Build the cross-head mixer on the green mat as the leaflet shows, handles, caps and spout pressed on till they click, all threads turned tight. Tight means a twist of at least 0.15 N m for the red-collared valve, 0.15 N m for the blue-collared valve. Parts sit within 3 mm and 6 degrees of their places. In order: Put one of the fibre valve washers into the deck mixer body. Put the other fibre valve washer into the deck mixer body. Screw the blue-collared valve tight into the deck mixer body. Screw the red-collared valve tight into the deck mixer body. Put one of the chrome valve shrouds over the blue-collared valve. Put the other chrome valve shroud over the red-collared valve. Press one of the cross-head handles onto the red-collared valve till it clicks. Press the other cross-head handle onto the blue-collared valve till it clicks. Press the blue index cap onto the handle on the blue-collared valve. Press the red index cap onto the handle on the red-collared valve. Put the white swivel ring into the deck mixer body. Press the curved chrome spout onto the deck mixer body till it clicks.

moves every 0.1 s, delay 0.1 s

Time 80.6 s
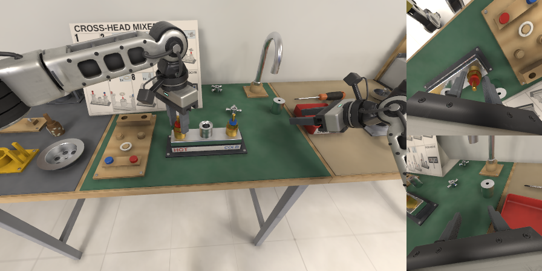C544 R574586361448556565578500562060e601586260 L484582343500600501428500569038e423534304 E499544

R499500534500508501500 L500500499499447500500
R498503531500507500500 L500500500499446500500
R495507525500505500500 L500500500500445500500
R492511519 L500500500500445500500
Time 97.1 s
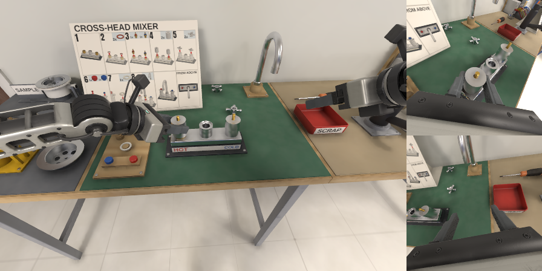C544 R573561342480568570596500527075e606579263 L486582345565555552562500422040e388547279 E499544

L500502500
hold
hold
hold
L494491495
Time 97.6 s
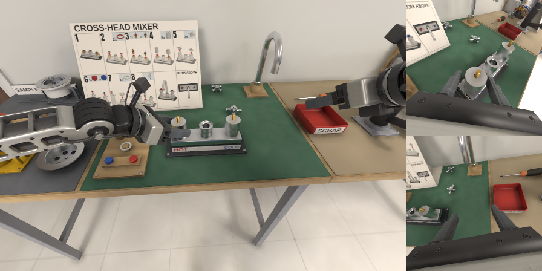C544 R573561342480568570596500527075e606579263 L486583345565555552562500422058e388547279 E499544

L487484490500499500500
L478486487500496500500
L472494485499493500478
L465503483499490501500
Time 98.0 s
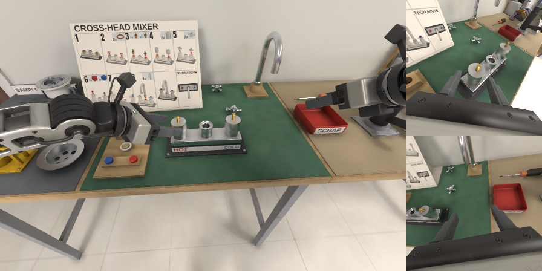C544 R573561342480568570596500527075e606579263 L479578340563555555565500424058e384545274 E499544

L460509482499489501500
L458510481499489501500
L458511480499488501500
L458510480499488501500
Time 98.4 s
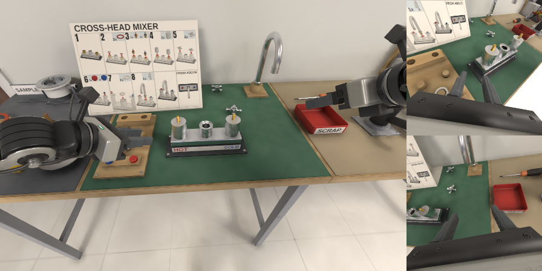C544 R573561342480568570596500527075e606579263 L458582331550557565579500439036e373541252 E499544

L458509479499489501500
L459509479499489501500
L461509481499489500500
L469510489499491500500
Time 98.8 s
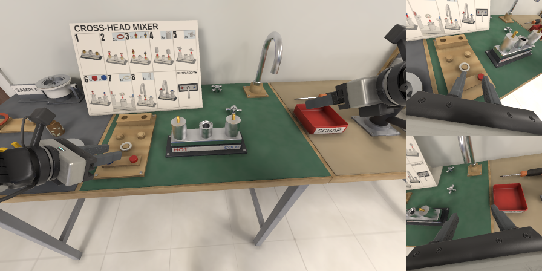C544 R573561342480568570596500527075e606579263 L440586322538559572588500453036e370533234 E499544

L480511496499493501500
L490508500
hold
L500500500
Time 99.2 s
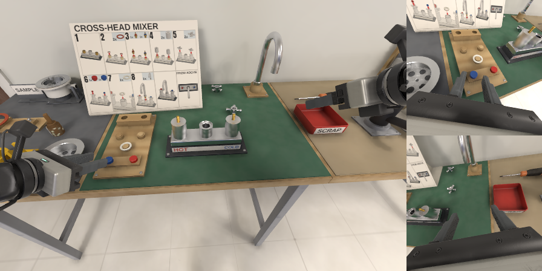C544 R573561342480568570596500527075e606579263 L435589321533559573591500459036e370531231 E499544

hold
hold
Re511491494
Re523480488
Re527475485
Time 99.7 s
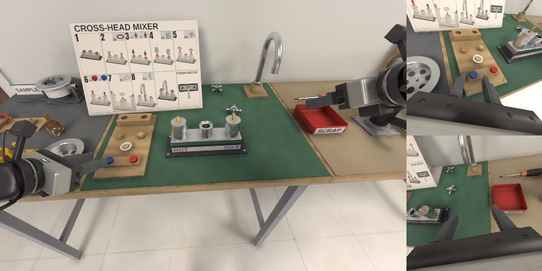C544 R573561342480568570596500527075e608578262 L435589321533559573591500459036e370532231 E499544

Re525473485
Re523471486
Re521469487
Re518468489
